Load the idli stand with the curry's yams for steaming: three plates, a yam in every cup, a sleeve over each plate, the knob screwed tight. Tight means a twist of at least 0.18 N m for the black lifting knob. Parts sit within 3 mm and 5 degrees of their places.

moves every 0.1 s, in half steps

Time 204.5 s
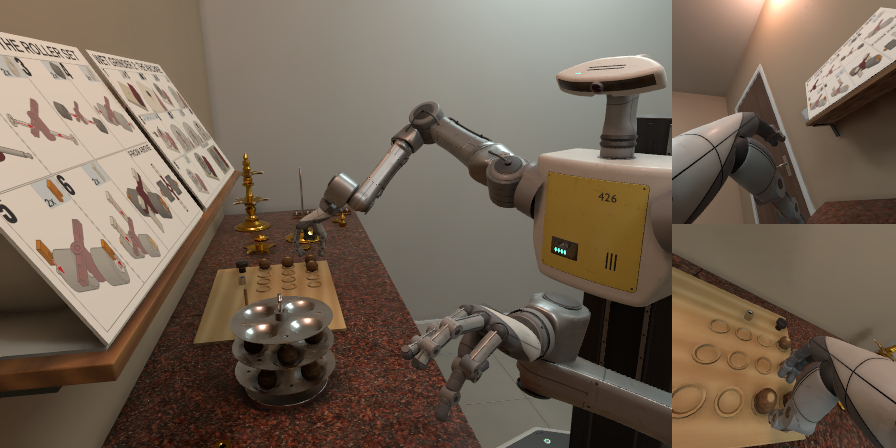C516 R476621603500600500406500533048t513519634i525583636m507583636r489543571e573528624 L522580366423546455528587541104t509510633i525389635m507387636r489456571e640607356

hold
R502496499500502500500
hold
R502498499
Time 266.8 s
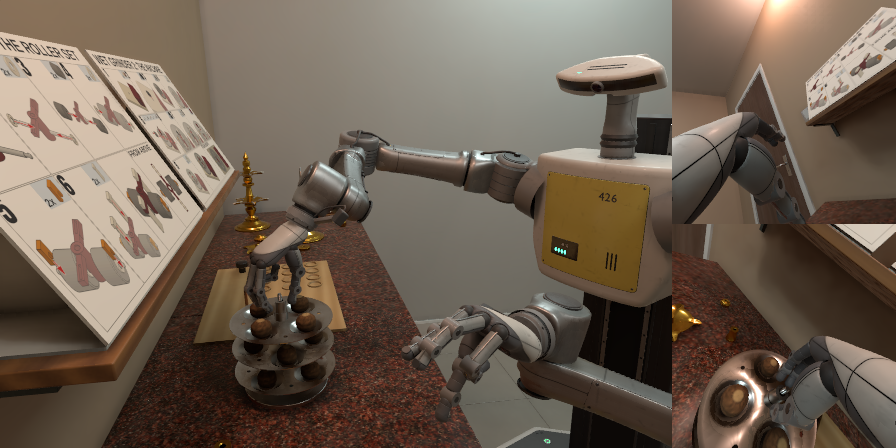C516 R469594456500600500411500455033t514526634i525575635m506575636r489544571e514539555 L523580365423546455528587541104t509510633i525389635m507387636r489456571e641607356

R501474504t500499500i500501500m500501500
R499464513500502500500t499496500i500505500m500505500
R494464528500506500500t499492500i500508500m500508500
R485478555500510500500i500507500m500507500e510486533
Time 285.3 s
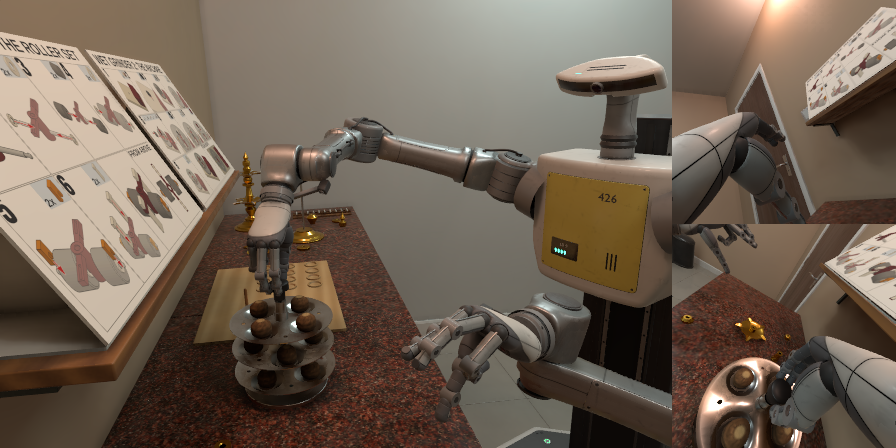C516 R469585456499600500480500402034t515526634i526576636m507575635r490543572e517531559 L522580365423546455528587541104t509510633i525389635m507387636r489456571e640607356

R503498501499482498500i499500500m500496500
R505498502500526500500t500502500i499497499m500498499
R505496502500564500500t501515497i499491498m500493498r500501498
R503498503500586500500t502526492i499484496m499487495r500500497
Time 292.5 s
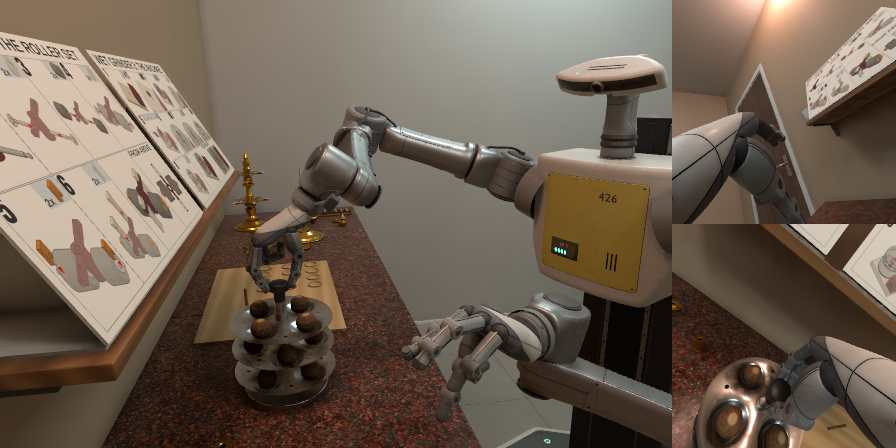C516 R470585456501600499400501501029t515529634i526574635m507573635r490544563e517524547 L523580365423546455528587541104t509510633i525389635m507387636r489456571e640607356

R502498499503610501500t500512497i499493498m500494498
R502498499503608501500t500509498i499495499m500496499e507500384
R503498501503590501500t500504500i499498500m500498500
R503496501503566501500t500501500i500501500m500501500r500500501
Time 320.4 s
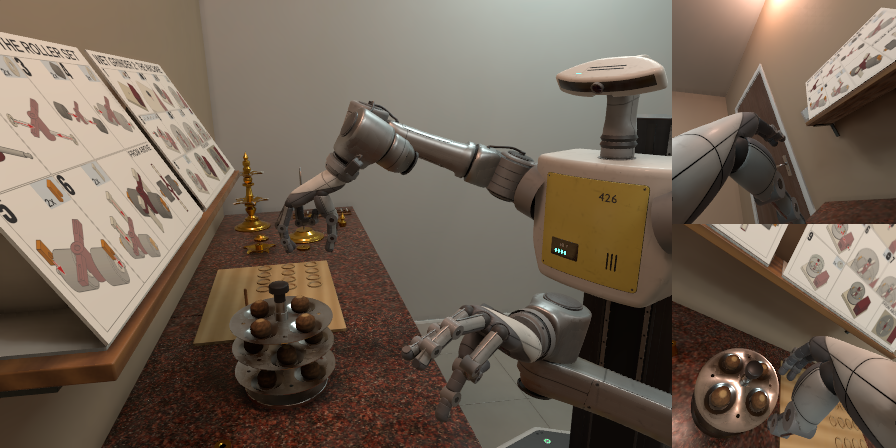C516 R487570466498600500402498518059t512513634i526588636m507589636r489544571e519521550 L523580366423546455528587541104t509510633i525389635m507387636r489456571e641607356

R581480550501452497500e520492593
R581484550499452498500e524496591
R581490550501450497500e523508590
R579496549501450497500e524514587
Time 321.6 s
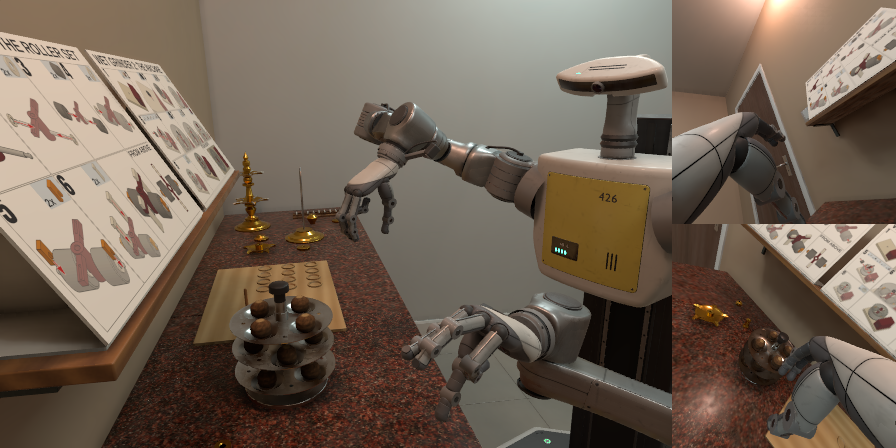C516 R515570483499600500409499459059t512513634i526588636m507589636r489544571e529524584 L523580366423546455528587541104t509510633i525389635m507387636r489456571e640607356

R515510501502492499500e444634472
R508514503500494500500e438684451
R505520507e443724417 Le498502501
R501522513499502498500e466700415
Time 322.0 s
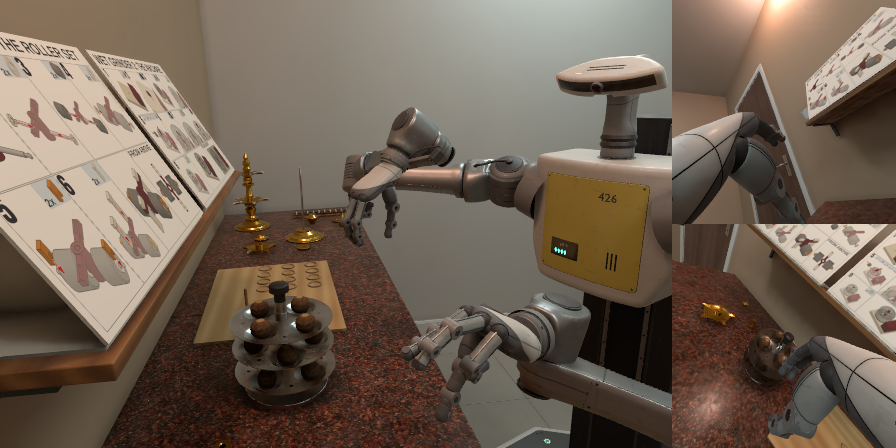C516 R517573484499600499411499454059t512513634i526588636m507589636r489544571e518557575 L522580366423546455528587541104t509510633i525389635m507387636r489456571e640607356

Re488614445
R502504506
hold
hold
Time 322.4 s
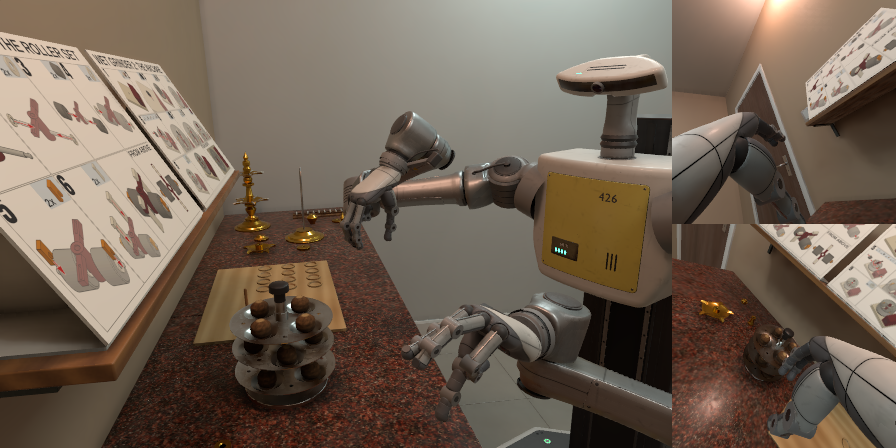C516 R517575485500600499410499456059t512513634i526588636m507589636r489544571e516571569 L523580366423546455528587541104t509510633i525389635m507387636r489456571e640607356

hold
hold
R502498499
R504498499
hold
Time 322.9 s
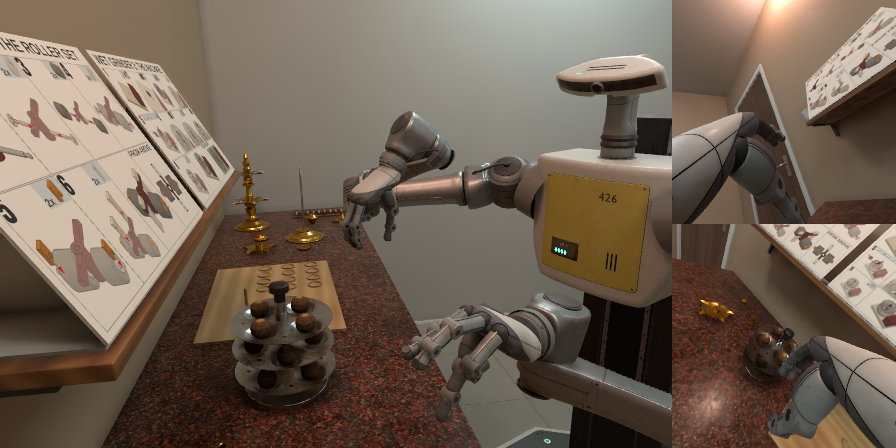C516 R516575485500600500410500456059t512513634i526588636m507589636r489544571e516571568 L523580366423546455528587541104t509510633i525389635m507387636r489456571e640607356

hold
hold
hold
hold
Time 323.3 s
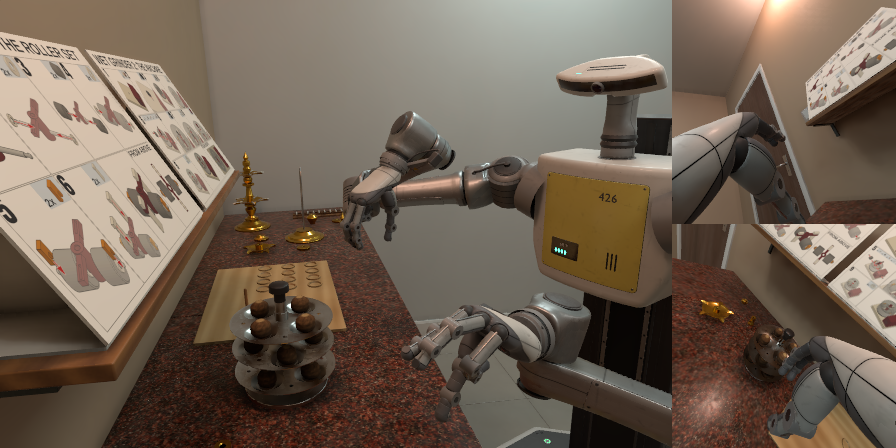C516 R517575485500600500410500456059t512513634i526588636m507589636r489544571e516571568 L523580366423546455528587541104t509510633i525389635m507387636r489456571e640607356

hold
hold
hold
hold
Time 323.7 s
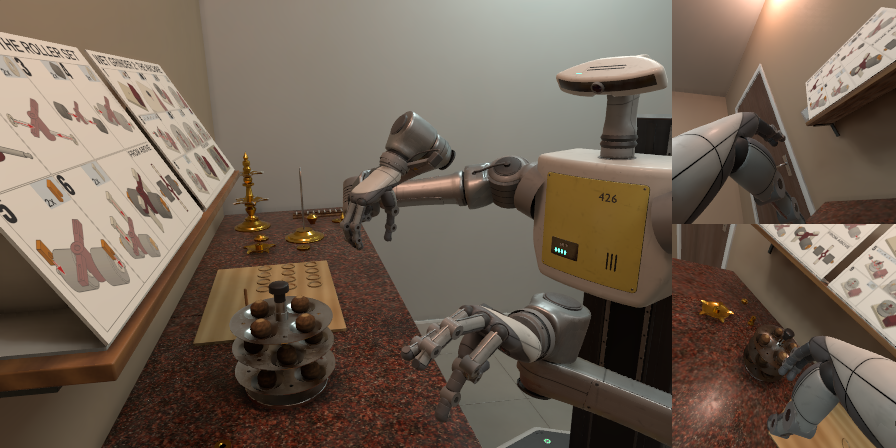C516 R517575485500600500410500456059t512513634i526588636m507589636r489544571e516571568 L523580366423546455528587541104t509510633i525389635m507387636r489456571e640607356

done
